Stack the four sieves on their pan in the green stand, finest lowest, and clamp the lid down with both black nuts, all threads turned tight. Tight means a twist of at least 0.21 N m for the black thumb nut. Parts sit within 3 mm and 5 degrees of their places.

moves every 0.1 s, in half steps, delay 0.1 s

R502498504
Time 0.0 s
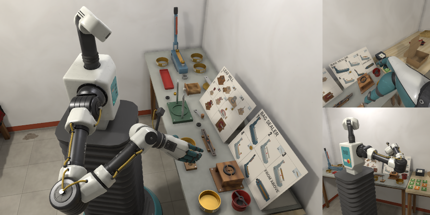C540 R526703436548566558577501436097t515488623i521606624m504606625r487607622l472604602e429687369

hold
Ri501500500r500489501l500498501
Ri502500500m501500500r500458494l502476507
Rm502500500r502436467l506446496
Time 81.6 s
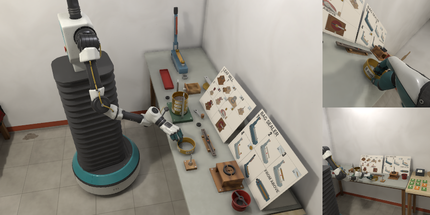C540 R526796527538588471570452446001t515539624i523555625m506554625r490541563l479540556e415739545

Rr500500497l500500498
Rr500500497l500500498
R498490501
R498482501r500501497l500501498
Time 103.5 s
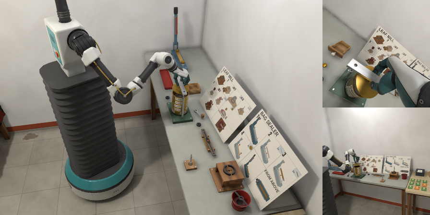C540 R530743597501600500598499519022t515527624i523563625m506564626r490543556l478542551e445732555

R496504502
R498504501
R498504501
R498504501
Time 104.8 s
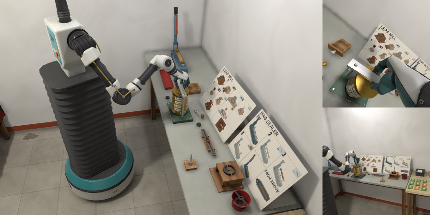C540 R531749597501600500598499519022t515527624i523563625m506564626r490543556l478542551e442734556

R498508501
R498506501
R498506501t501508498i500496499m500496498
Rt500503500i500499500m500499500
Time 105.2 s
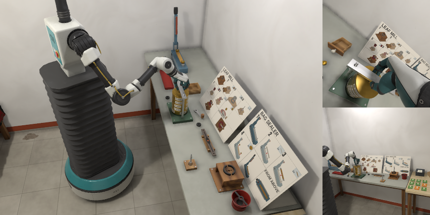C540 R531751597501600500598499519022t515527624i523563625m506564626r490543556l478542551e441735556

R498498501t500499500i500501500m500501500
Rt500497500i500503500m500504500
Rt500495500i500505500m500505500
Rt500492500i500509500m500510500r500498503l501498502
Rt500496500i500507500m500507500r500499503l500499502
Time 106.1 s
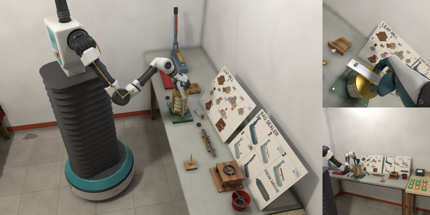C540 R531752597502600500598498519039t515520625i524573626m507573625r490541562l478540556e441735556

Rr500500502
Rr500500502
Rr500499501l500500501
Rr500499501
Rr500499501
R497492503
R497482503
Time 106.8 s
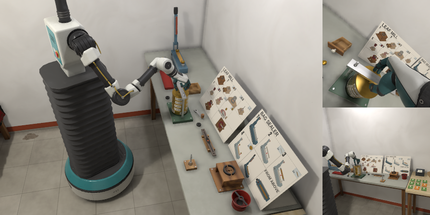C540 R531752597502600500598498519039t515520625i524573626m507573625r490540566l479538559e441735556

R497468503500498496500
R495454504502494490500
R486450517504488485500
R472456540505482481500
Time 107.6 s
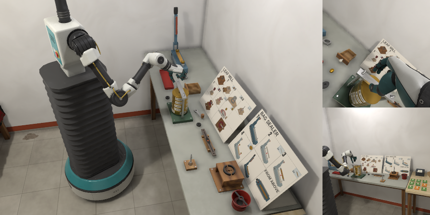C540 R523740611519598507592480535039t515520625i524573626m507573625r490540566l479538559e433741564

R450514591506464489500
R458530579504462494500
R466546567502462499500
R473564553497462503500
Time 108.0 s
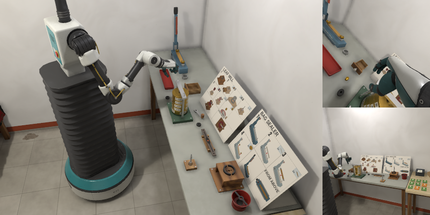C540 R514744629523596515580473554039t515520625i524573626m507573625r490540566l479538559e424746576

R482582538492462508500
R491596524490466511500
R497604512487468514500
R499606507483472516500
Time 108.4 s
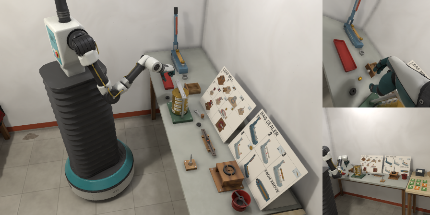C540 R511762635514598514565480573039t515520625i524573626m507573625r490540566l479538559e424746576

R502598504482476514500
R500584504483482512500
R499562503484488509500
R499540503490492507500
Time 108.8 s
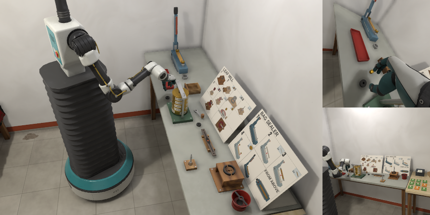C540 R511781635503600504554495584039t515520625i524573626m507573625r490540566l479538559e427745580

R498520501
R498508501498498501500
hold
hold
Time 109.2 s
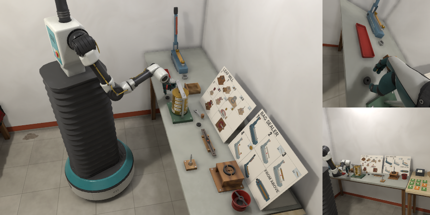C540 R511785635500600500552500585039t515520625i524573626m507573625r490540566l479538559e428745582

hold
R498504501
R498516501
R497532499
R497542499
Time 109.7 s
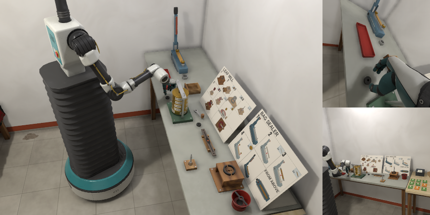C540 R511787636500600500552500585039t515520625i524573626m507573625r490540566l479538559e428745582

R497544499
R498540501t500506500i500495500m500495500
R499530503
R499522503i500494500m500495500
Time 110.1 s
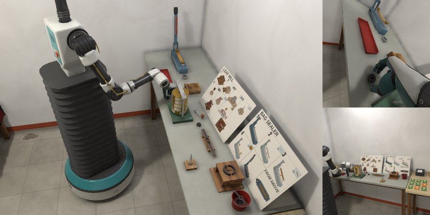C540 R511796635500600500552500585034t515523625i524571626m506571625r490540566l479538559e427745583

R498510501t500505500i500494500m500495500
Rt500504500i500494500m500495500
Rt500502500i500499500m500495500
Rt500503499i500498499m500499499
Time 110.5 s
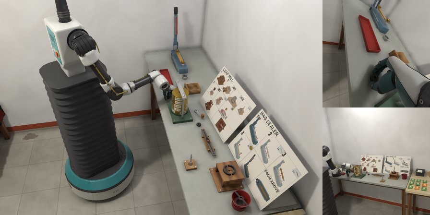C540 R511799635501600500552500585025t515526625i524566626m507566626r490540566l479538559e427745583

Rt501508498i499496499m500498499r500500498l500501499
Rt501512497i499494498m500497498r500500497l501500497
Rt501509498i499495499m500497499
R500498500m500496499r500500497l501501497
Rt501509498r500500497l501500497
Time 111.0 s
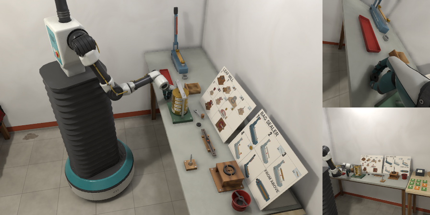C540 R511799635500600500552500585024t515527624i524565626m507566625r490540563l479539556e427745583

hold
R498498501i499494499r500500497l500500498
Rt501510498l500500498
Rr500501497
R498494501l500501498
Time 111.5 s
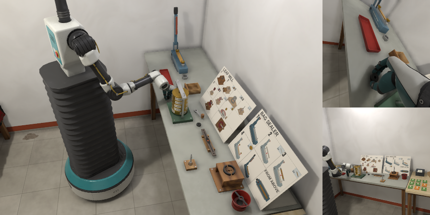C540 R511799635501600500552500585024t515527624i524565626m507566625r490540559l479539553e427745583

R498484501i499494498r500501498
R498466501t501511497m499496498
R498444501498496501500r500501499l500501499
R498422501500490500500m500495498
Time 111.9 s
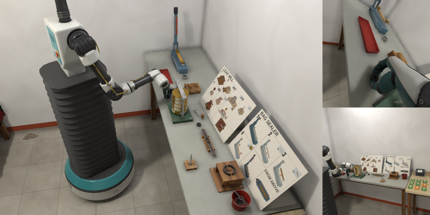C540 R511794635500600500551500586023t515528624i524565626m506566625r490541557l479540551e427745582

R499400503500482500500r499501499
R498388501500476500500t501512497i499493498r499501499l500501500
R498384501500474500500
R501384497500472500500r500501499
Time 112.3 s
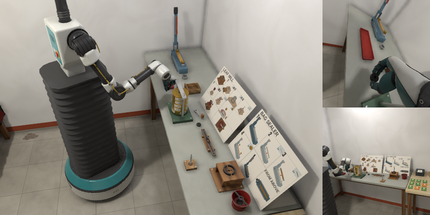C540 R511774635501600500539500592023t515528624i524565625m507565625r490542556l478542551e433743580

R506384493499468503500
R515386480499464503500
R527394467501462502500
R538402451500464500500
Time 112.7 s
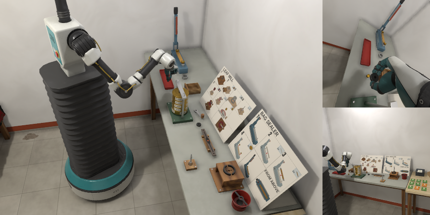C540 R514752632501600500517500599023t515528624i524565625m507565625r490543556l478542551e447734575

R546416439500468500500
R548430436500474500500
R544448440501480502500
R535464455501486502500
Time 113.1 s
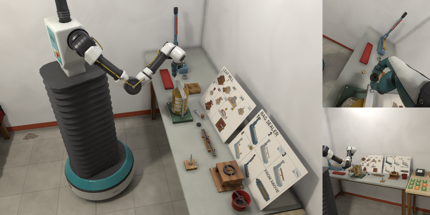C540 R523739620500600500499500600023t515528624i524565625m507565625r490543556l478542551e460722568

R521476469
R511486484500496500500
hold
R497496499
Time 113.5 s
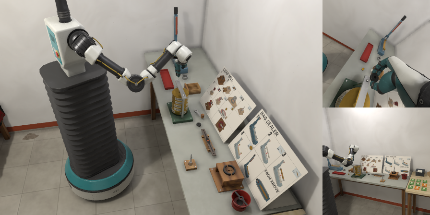C540 R527736616500600500494500600023t515528624i524565625m507565625r490543556l478542551e463718566

hold
hold
R498506501
R497516499
R497526499
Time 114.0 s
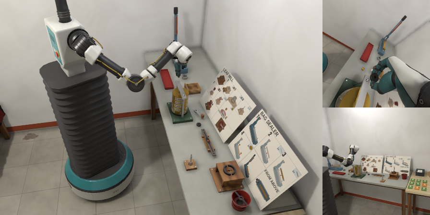C540 R527738615500600500495500600023t515528624i524565625m507565625r490543556l478542551e462719566

R497528499
R498524501
R497516499499500498500
R496508500
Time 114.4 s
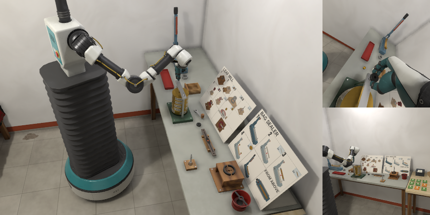C540 R527743615500600500495500600023t515528624i524565625m507566625r490543556l478542551e461720566

hold
R498496501
hold
hold
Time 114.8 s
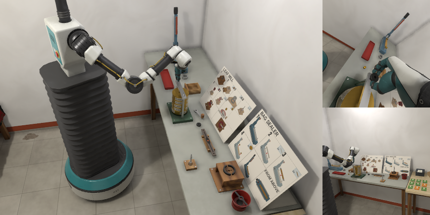C540 R527744615500600500495500600023t515528624i524565625m507566625r490543556l478542551e461721566

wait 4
R496500500t500514496i499492498m499494498
R496508500
R496512500
R498510501500508500500t501514496
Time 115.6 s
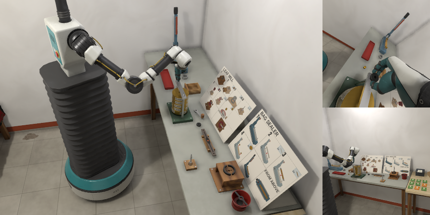C540 R527745615500600500495500600023t514528624i524565625m506566625r490543556l478542551e460721566

R498506501500546500500t502514496
R498500501499588498500
R497498499499616498500
R498498501501624497500
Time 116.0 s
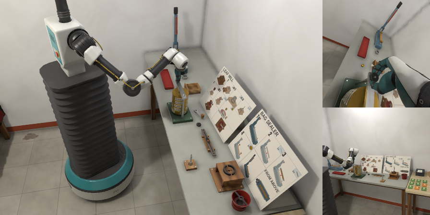C540 R527747615500600499532501595023t515528624i524565626m506565625r490543556l478542551e453728561

R498498501501622497500
R498498501499618498500
R498498501500618500500
R500498500500618500500
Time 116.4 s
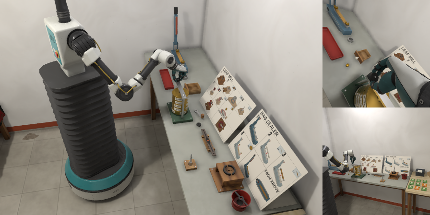C540 R527747615500600500591500542023t515528624i524565626m506565625r490543556l478542551e442738575

R500498500498618501500
R500498500498620501500t500512497i498493498m500496499
R498498501498622501500t500506499i499497500m500499500
R498498501497618499500t501500500i500501500m500501500
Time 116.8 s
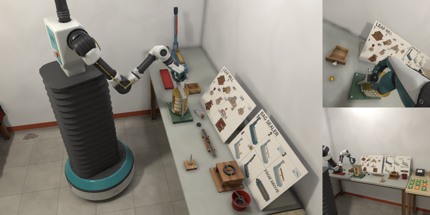C540 R527747615500600501593500464023t515527624i524565625m506565625r490543556l478542551e440736597

R497496499496586500500t501498500i501504500m500503500
Rt501496500i500506500m500505500
R497496499498510501500t501495500i500508500m500507500r500500503l500499503
Rt501495500r500499503
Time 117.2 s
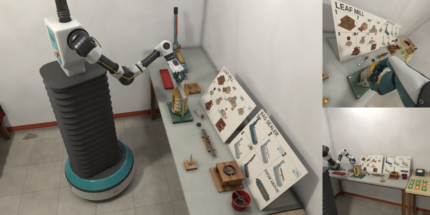C540 R527747615501600499566499425031t515523625i524569626m506568625r490543556l478542551e443732605

Rt500497500i500503500r500498507l501498506
Rt500499500r500499503l500499503
Rt500501500l500500503
R497498503i499499500r500500502l500500502
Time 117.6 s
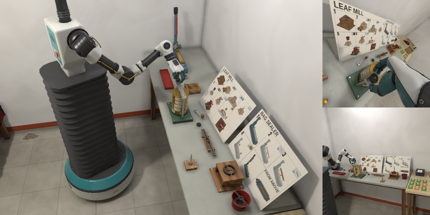C540 R527747615500600499566499425039t515520625i524573626m506573625r490541562l478540556e443732605

Rr500500503
Rr500500502
R496496502r500500502l501500501
hold
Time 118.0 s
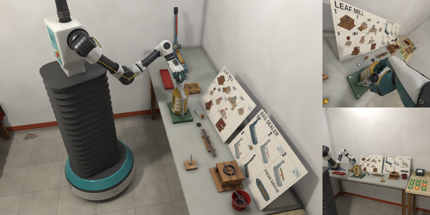C540 R527747615500600499566499425038t515521625i523573626m506573625r490541565l479540559e443732605

Rr500500502
R496496502500484500500r500499501l500499501
R496498502500442500500r500499501
R497498499500402500500
R497496497500382500500
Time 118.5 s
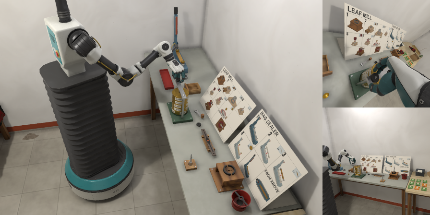C540 R527747616500600499587500451038t515521625i523572626m506573625r490540566l478539560e440736600

R497494499500378500500
R498494501500378500500
R497496503500380500500
R496496502502382499500
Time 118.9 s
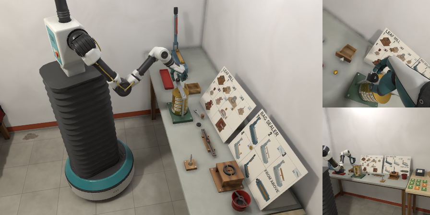C540 R527747615500600498596500529038t515521625i523572626m506573625r490540566l478539560e442738578

R496496502503384501500t500505500i500494500m500496501
R496494502503382501500
R498494501501380502500t500505500i500494500m500495500
R498494501501376502500t499505500i500494500m500494500
